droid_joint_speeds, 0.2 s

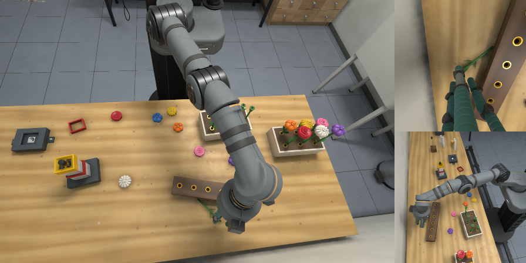R joints 12 -29 75 24 -32 83 44, 779 107 61, 23 -7 -97, -73 -67 -12, 32. Torso joints 712. Base. Camera 764 -32 730, -40 12 -91, 10 99 9

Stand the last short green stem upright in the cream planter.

[0.05, -0.07, 0.18, -0.09, 0.03, -0.11, 0.07, 0.75, 0.002, 0.000, 0.000, 0.00]
